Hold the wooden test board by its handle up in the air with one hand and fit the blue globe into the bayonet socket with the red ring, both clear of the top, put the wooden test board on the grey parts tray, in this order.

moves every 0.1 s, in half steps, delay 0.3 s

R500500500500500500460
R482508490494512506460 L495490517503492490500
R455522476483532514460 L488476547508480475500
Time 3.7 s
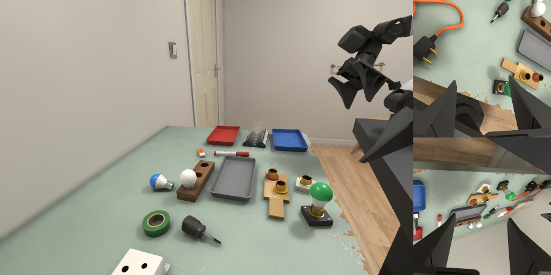C522 R612539393444569454507449414075 L553539297447581526480458589075

R429536460471552520481 L476472578512468462500
R411542450463562524500 L470484598515460452500
R401540447458568529500 L469514603514456448500
R401534447457570533500 L469542603514454446500
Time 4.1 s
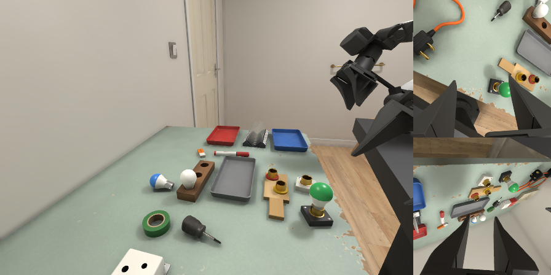C522 R604542390432561459497442419035 L550536304455586524465459584075

R402528445454570534500 L470570600512456447500
R402522443454570536500 L471584596513456450500
R406526444454568534500 L471598589512458453500
R414536447455568532500 L469608581513460456500
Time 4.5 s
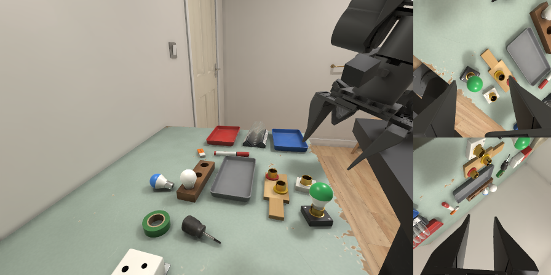C522 R585548380408535483479420444035 L544542323478595523431468566075

R425538452460560530500 L471614575512466462500
R438532456465550525500 L475618570509468463500
R461524469478532516500 L479610561507474469500
R482512482489516509500 L484592545507478477500
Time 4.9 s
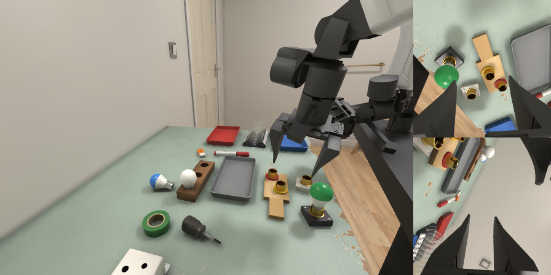C522 R568553371403515519481404479035 L539562339499596528411486544075

L489562528505486485500
L493532515
hold
hold
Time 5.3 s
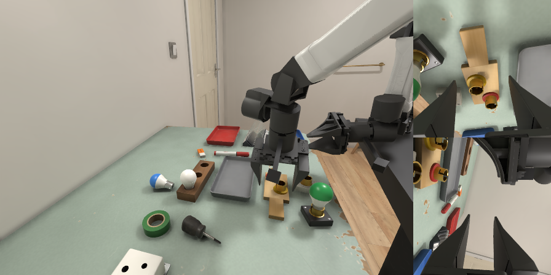C522 R563556368406510532486401491035 L537579347510594532405499532075

R498500493 L498508506
L514522510506496495500
L526538516508496494500
L531546514506496494500
L528544513504498495500
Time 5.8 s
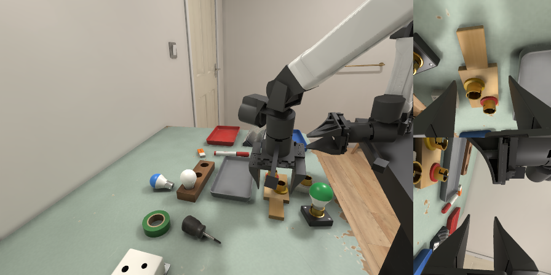C522 R563556367406510532486401491035 L537580348511594533405500531075

L518536510
L512530508
L511524503
hold
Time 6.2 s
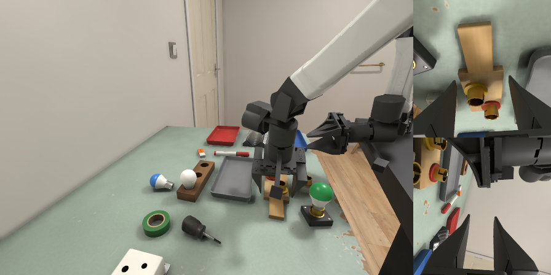C522 R563556367406510532486401491035 L540586351511592537404500529075

hold
L511514499499502496460
L511514499499500496460
L511514499499500496460
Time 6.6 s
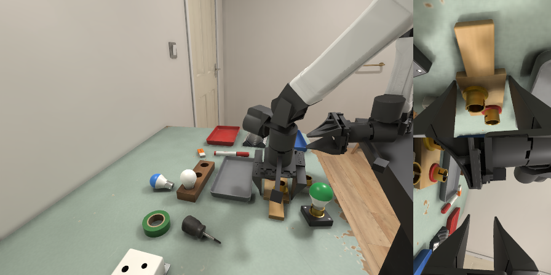C522 R563556367406510532486401491035 L540587351511592537404500529075

L511514497499500496490
L511514497499502496490
L513514498499502496490
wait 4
L503458505502500499500
L494404513504496501500
L492362527506480502500
L484348545506462506500
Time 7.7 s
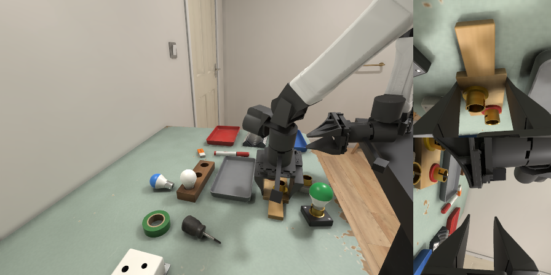C522 R563556367406510532486401491035 L540587352510592538404499529063

L485372556505444504500
L491404556501434498500
L494426553499430496500
L496440555497428495500
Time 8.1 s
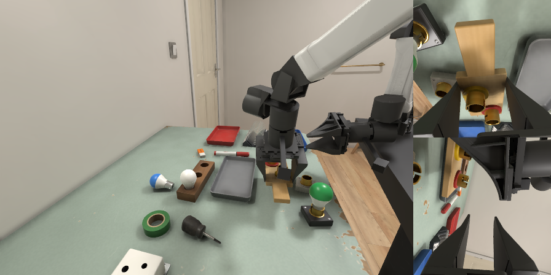C522 R563556367406510532486401491035 L539569354506593536401502513063

R498504493498502501500 L495460557498428493500
R494506492 L498476556496428493500
R492508491497506503500 L499490552496428493500
R490508491495508503500 L499498552495428494500
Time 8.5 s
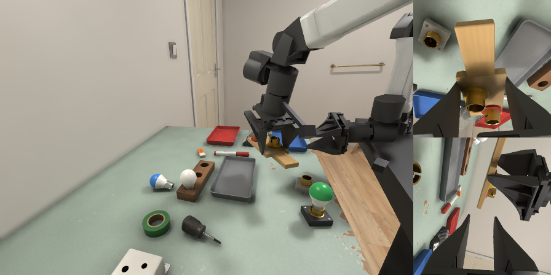C522 R563556367406510532486401491035 L538556363492593535406505467063

R490508491495508503500 L499510552497428495500
R490508491495508503500 L497520551497430495500
R492510491495508503500 L497528545497440495500
R494510492 L497528537497452497500
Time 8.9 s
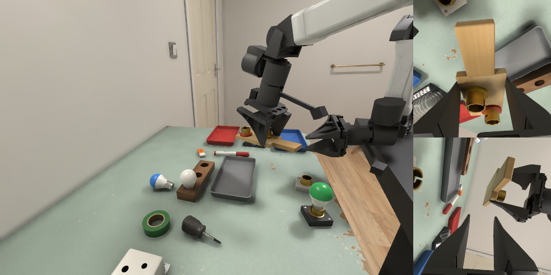C522 R562558366407510535487401493035 L539556372483595526431507428063

R495510494498504501500 L499518523498472499500
R495508494498504501500
hold
hold
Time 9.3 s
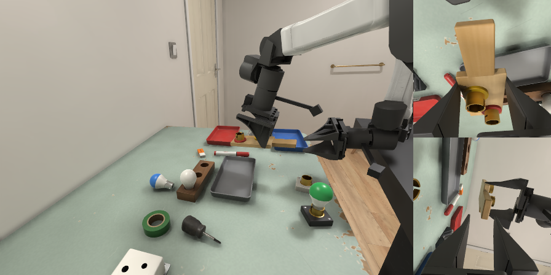C522 R560558366408509538488401497035 L538561379479596517462508408063

L498498506
hold
R496506499
R476508509491502502500
R452508521483500501500
R431510533483500501500
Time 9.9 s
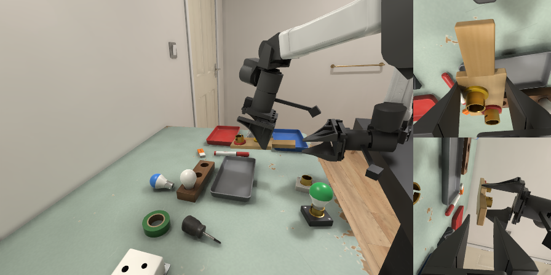C522 R560559366409509539489401497035 L539561379479596516464508407063

R428512539492502500500
R438518531
R453516523501500496500
R471514514
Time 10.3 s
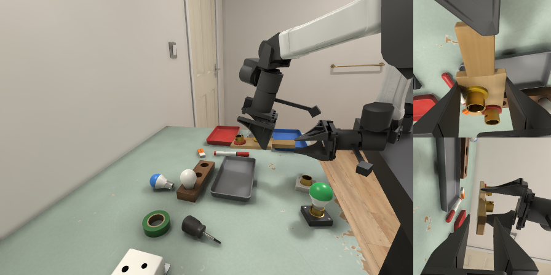C522 R551559369408511538491401506035 L539561379479596516464508407063

R485512508
hold
hold
R497512503503500497466
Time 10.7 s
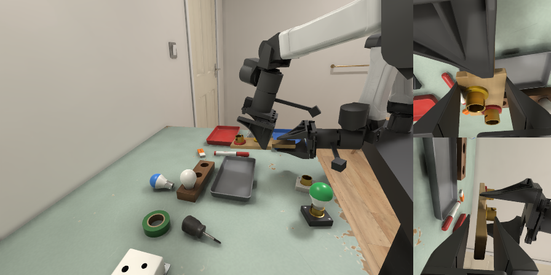C522 R544560373408511539491401506035 L539561379479596516464508407063

hold
hold
R495508503
hold
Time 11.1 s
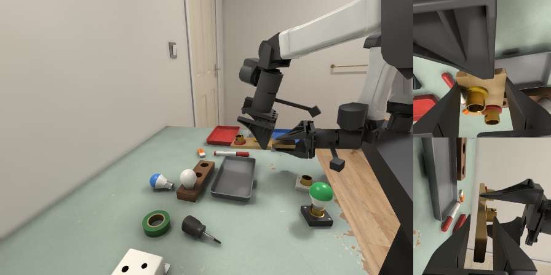C522 R544560373408511539490401506012 L539561379479596516464508407063

hold
L498498506501498502512
hold
L498498506
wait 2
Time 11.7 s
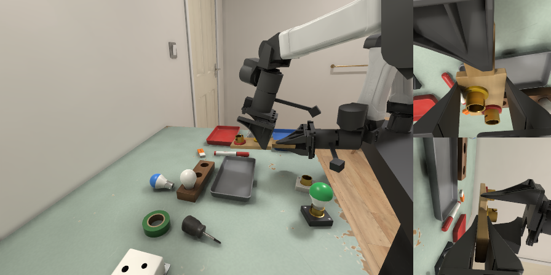C522 R544560373409512539490401506012 L539561380479596516464508407074

hold
hold
L502456499501500502500
R493496504498498501500 L498418493505502506500
